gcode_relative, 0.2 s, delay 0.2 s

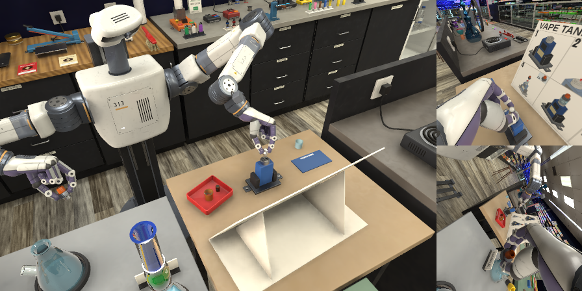R 421 -281 174, 45 22 -87, -6 98 21, 23, tips 15 28 124, 23 66 125, 6 66 125, -10 43 56, -22 42 51. L 537 286 147, 49 -16 -85, -30 -95 0, 3, tips 15 -33 124, 16 -57 125, 7 -45 63, -10 -43 56, -22 -41 51. Base. Camera 1081 -159 743, -68 35 -64, 49 87 -4

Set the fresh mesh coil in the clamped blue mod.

T1 G91 G1 X0.0 Y0.0 Z0.0 A0.0 B0.0 C0.0 S8.3
T2 G91 G1 X0.0 Y0.0 Z-0.3 A-0.1 B0.0 C-0.1 S0.5
